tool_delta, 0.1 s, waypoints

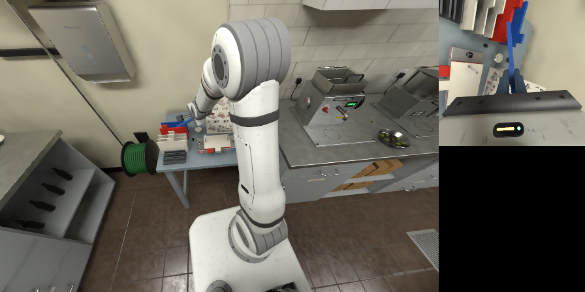R -137 509 623, -30 71 63, -43 -69 58, 10. Base. Camera 1620, 0 77 64, 100 0 0

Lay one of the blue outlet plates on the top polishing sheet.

R481464493483500486490 B500500500
